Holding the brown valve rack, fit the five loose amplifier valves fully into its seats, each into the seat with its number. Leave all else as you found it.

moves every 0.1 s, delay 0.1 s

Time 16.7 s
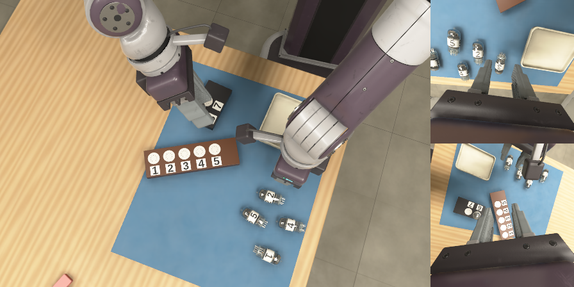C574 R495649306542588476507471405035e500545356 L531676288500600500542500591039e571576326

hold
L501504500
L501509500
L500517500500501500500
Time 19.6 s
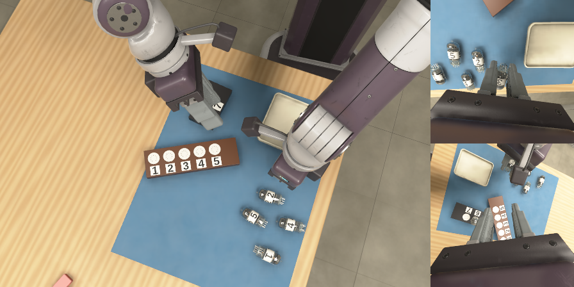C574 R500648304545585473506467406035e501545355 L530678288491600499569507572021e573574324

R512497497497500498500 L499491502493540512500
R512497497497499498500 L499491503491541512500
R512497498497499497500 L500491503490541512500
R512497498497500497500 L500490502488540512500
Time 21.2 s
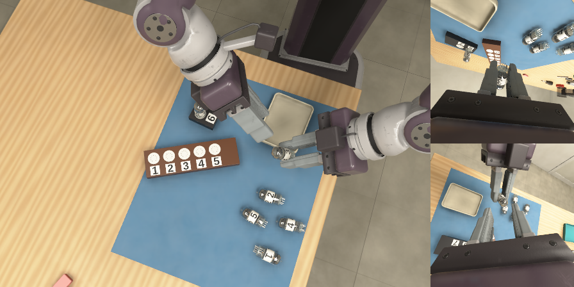C574 R519647298557573464503454411035e506547352 L528663291426568499493491401021e595571328

R508506497 L501494501485513506500
R505503499 L501497501492507503500
L500498501
hold
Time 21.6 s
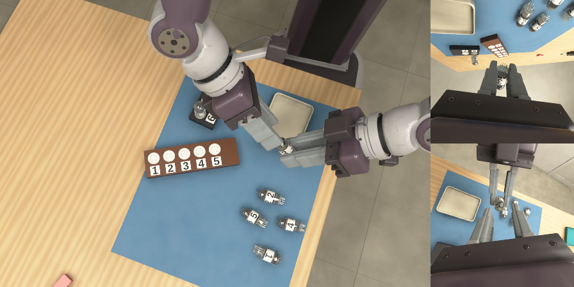C574 R521649296557573463503454412035e507548350 L528661291421562500477471407021e598574330

hold
hold
hold
R502502501
R504506501499500499500
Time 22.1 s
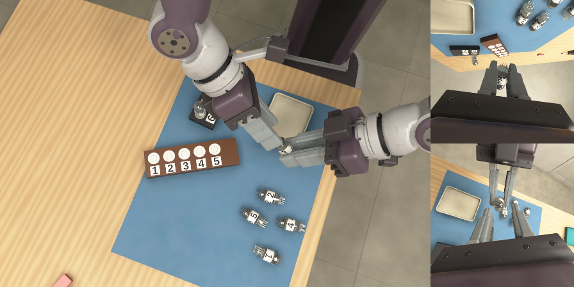C574 R521650296557573463503453412035e507549350 L527661291422562500477471407021e598574330

R507511500
R510514498 L501499501
R511514496
R511512496
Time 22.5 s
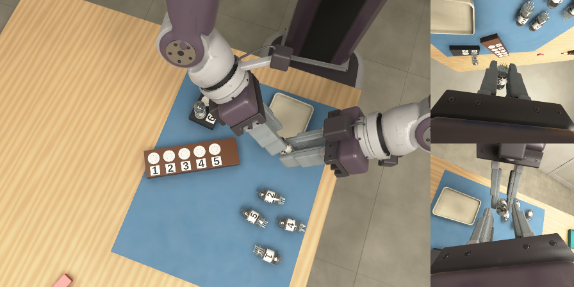C574 R525656295558572463503453412035e507553347 L527661291422562500477471407021e598574330

R507507497
R504503499
hold
hold
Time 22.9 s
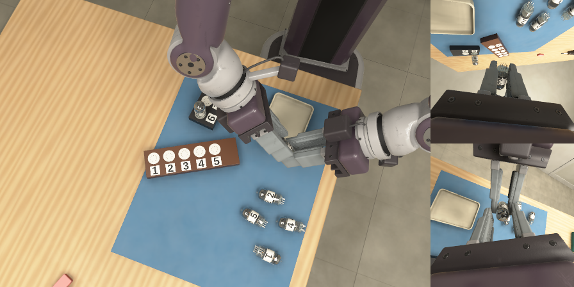C574 R527658294558572463503453412035e508555346 L528661291422562500477471407021e598574330

R501499501500500500464
hold
hold
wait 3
L501499501500500500529
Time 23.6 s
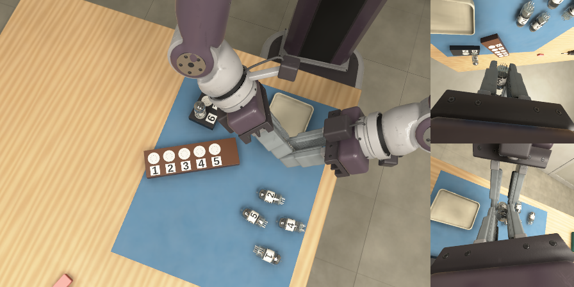C574 R527658294558572463502453412021e508555346 L528661291422562500477471407021e598574330

hold
hold
hold
L503497501
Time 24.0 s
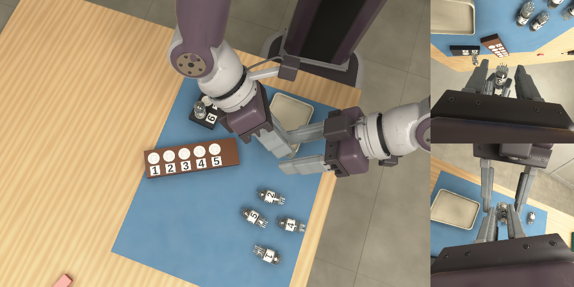C574 R527658294558572463502453412021e508555346 L528661291422562500477471407050e598574330

L508493501
R500497501 L511491501
R497494503499500500500 L510492502501499500500
R493493505497496503500 L505496503502497499503
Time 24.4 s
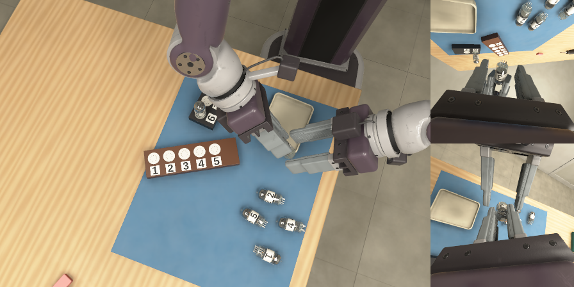C574 R526657294558572463502452412021e508555346 L531658291422562499478471407050e600571331

R488494506493488509500 L497501504503496499500
R484496505488480515500 L492505504504496499500
R482501503485472520500 L490506503504496499500
R483504502484468522500 L490506503503496499503
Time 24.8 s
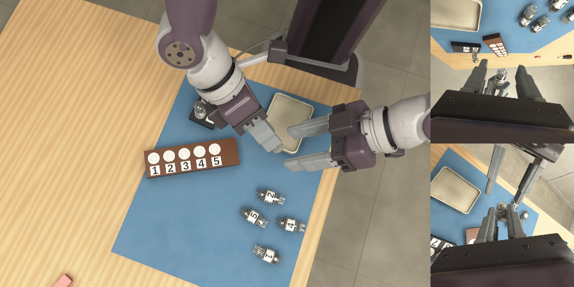C574 R519656296553578466537443427021e507552348 L528660293423564498483477404053e598571332

R483504502484466523500 L491505504503496499500
R482504502485465522500 L492505505503496499500
R482504502487464521500 L492505504503496499500
R483504502488463521500 L491506504503496499503
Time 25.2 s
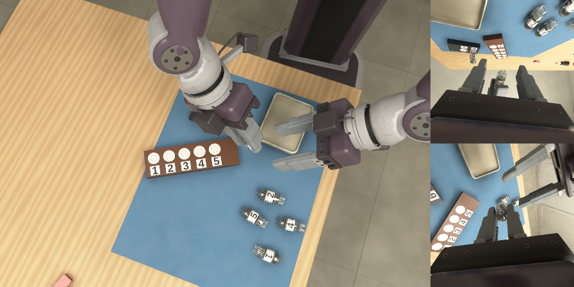C574 R511658297543586473582450473021e507553349 L524663294424565497489482402056e595573332

R483504502489462520500 L491506504503495499500
R482504502490461519500 L491505503503495499500
R482504502491461518500 L491506504503496499500
R483504502493460517500 L491506504503496499504
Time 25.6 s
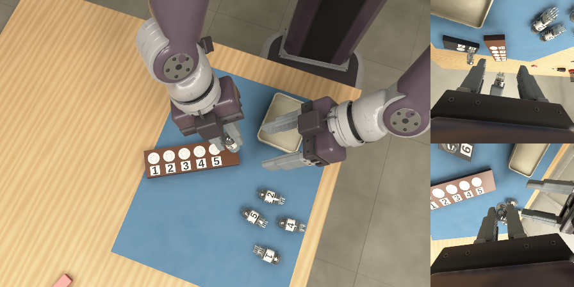C574 R503661297531593481591476533021e507554348 L519666295425566495495487401059e591575333

R483503503494460517500 L491505504503496499500
R483503503495459516500 L491505503503495499500
R483503502496459515500 L492505504503495499500
R482504502498458514500 L492505504503496499503
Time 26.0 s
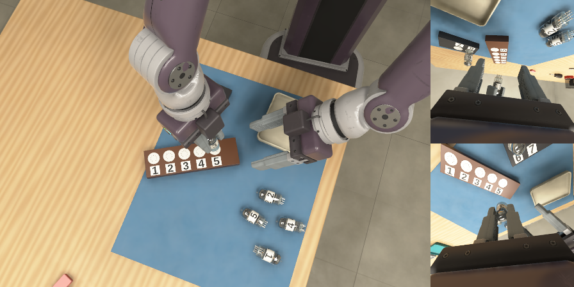C574 R495662298519598489557498582021e507555347 L515669297427568493502492400063e588577334

R482504503499458513500 L491505503503496499500
R482503503501458512500 L491506504503495499500
R482502502502458511500 L491505504503495500500
R486502502502464509500 L492505504502496500503
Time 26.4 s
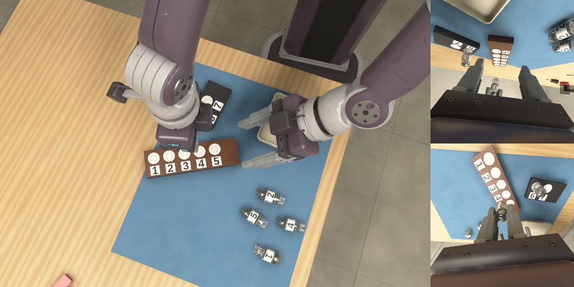C574 R486664299507600498496503600021e506558345 L510672298429569492508497400066e584579335

R491501502502475507500 L492505503502496499500
R495501502502485504500 L493504503502496499500
L495503503502497500500
L498501502
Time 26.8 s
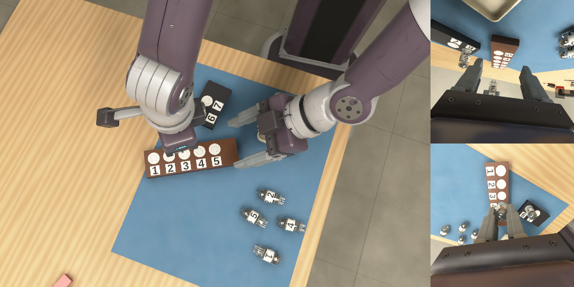C574 R483665299501600501471499596021e507560344 L507674299430571490514500401069e582582336

hold
hold
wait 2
R502502500 L501504500
R502505500 L501509501
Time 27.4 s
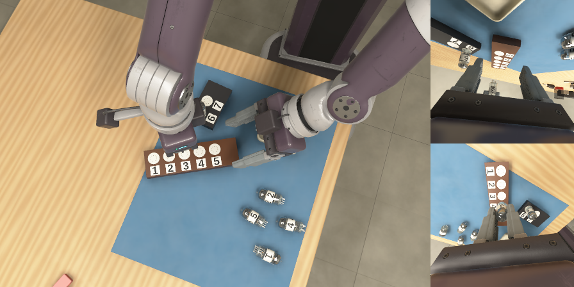C574 R483665299501600501471499596021e507560344 L506674299430570490514500401069e581582336

R502511501499500501500 L502517501
R502516501 L502522501500500500495
R502518501499499500500 L502521500
R502518500 L501517500
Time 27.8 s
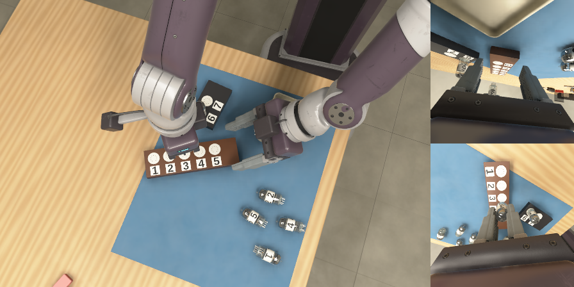C574 R484671299500600500471500596021e506564342 L507683299430571490514500401064e581590335

R501513501 L501510501
R501508501 L502504502
hold
hold
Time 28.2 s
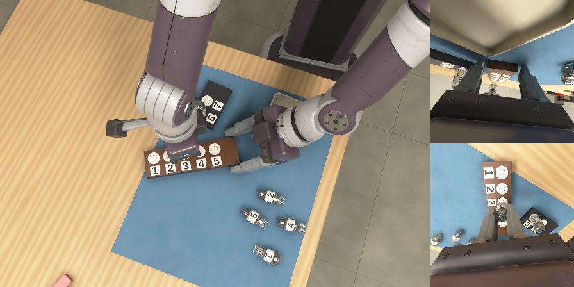C574 R484677299500600500470500595021e505567341 L507687299430570490514500401064e581593335

hold
L501499500500500500460
L501499500500500500460
L501499501500500500460
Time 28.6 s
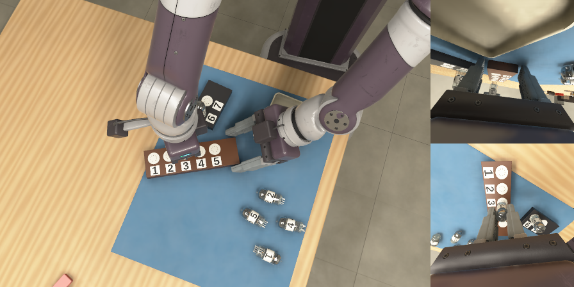C574 R484677299500600500470500595021e505567341 L507687299430571490514500401053e581593335

R501499501 L501499501500499500490
L501499501500499500490
L501499501500500500490
hold
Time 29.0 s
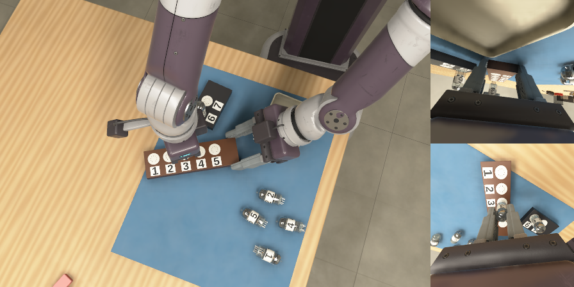C574 R484677299500600500470500595021e505567341 L507687299430571490515500401054e581593335

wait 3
R501500501
R501502500
R501504500
R501505500
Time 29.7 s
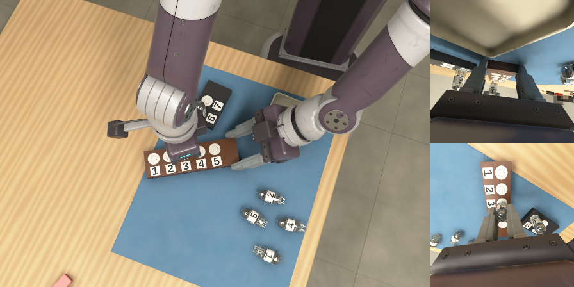C574 R484678299500600500470500595021e505568341 L507687299430571490514500401054e581593335

R501505501
R501505501
R501506500
R501507500500500500500
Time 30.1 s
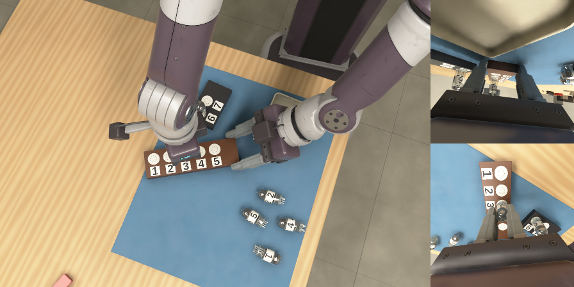C574 R484680299500600500470500595020e505570340 L507687299430571490515500401054e581593335

R501508500
R501506500
hold
hold
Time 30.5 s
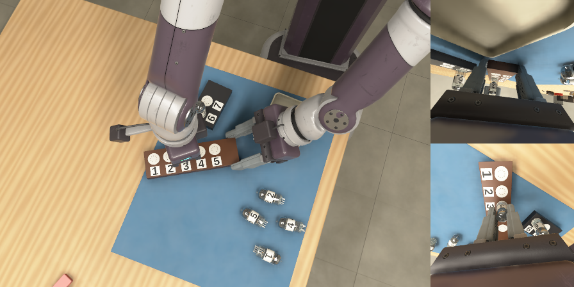C574 R484681299500600501470500595020e505571340 L507687299430571490515500401054e581593335

R501502501
R501500501499500500511 L501499501500500500516
hold
hold
R501498500
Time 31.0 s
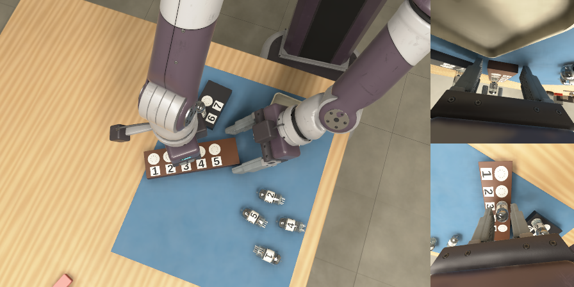C574 R484681299501600500469500595031e505571340 L507687299430571489515500401070e581593335

hold
hold
hold
R501493501 L506490501
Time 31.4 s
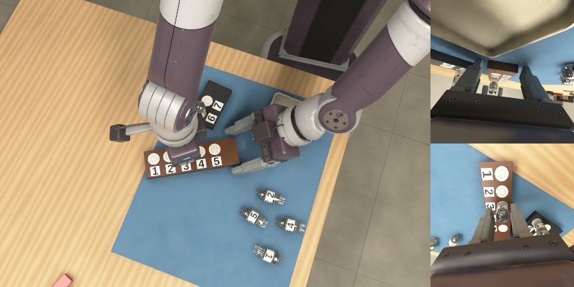C574 R484681299500600500470500595031e505571340 L507687299430571490515500401070e581593335

R502486501 L511481500500501499496
R503476502500501500500 L519476494498502495500
R504469502499502498500 L525476486496503489489
R510467504497507494500 L527484475494506483500
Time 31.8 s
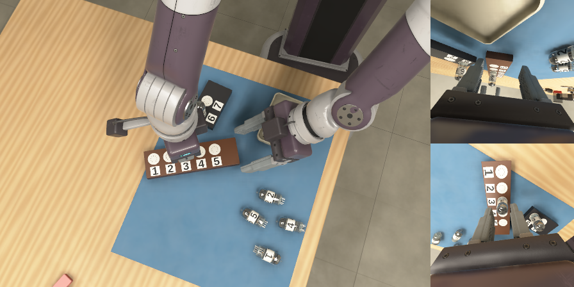C574 R484672299501600499471502596031e506563343 L514678296435576489512496401059e583581334

R516469505496511490503 L527494466493508478491
R519473506495513487500 L526499465494508477500
R520476506495515485500 L525498467494508478500
R522476507496516483500 L525498469494508479493
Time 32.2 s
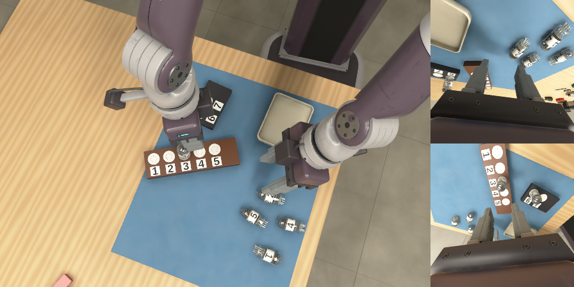C574 R491660301517598490491512599034e506553349 L524677281460591488496485401050e578572323

R524473509496517481500 L528498466495509477500
R525473509497517480500 L530497463495509475496
R520478507498513484500 L526497468495507479500
R513486504499508489500 L517498478497504486500
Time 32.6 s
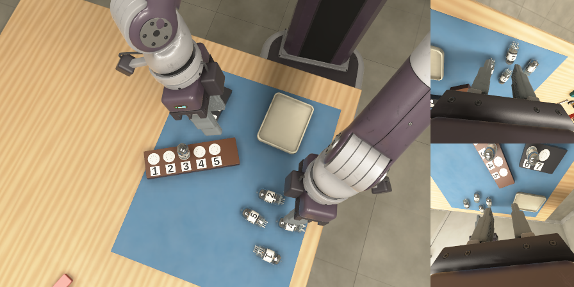C574 R501650304537590478518516597034e506547356 L535676267489598485478483404039e577579319

R507493502500504494500 L509499490498502493500
L504499497499500497500
hold
hold
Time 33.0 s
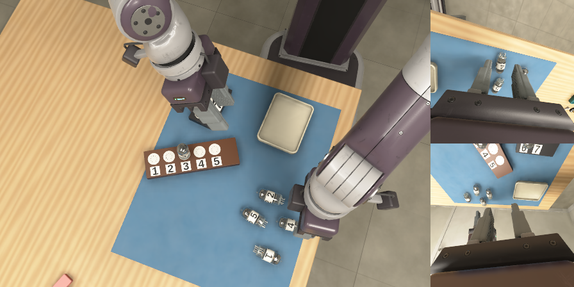C574 R502648304541588477522515596034e506546357 L537676264496599484476483404039e577582318

L501503501
L502509500
L502517498
L502522497
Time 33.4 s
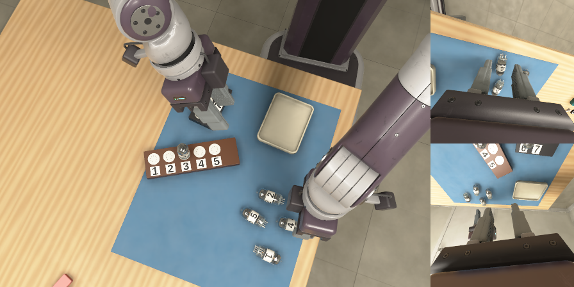C574 R502648304541588477522515596034e505546357 L537680263496599484476483404039e577586318

L501521498
L501517498
L501510499
L501504500
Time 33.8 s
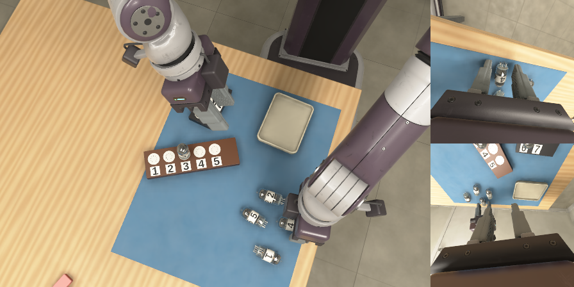C574 R502648304541588477522515596034e506546357 L537688262496599484476483404039e577595317

hold
L501499501
L501499501499500500476
hold
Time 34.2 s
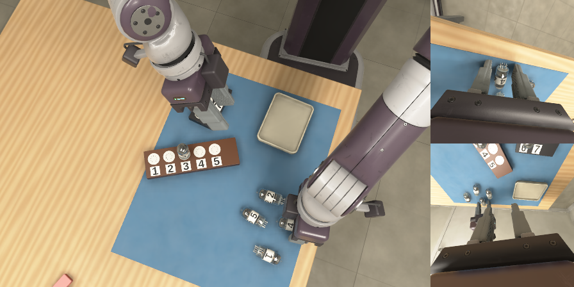C574 R502648304541588477522515596034e505546357 L537688262496598483476483404031e577595318

hold
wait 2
L502499501500500501493
L502499501500500501504
hold
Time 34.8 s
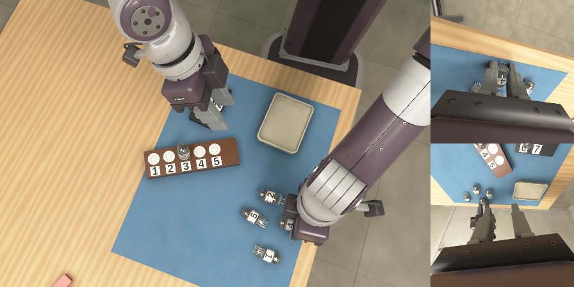C574 R502648304541588477522515596034e505546357 L537688262495598483476482405021e577595317

hold
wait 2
R502499501502507498500 L501491502
R503499501506515495500 L501483503
R505498500511526492500 L499475507501501504500
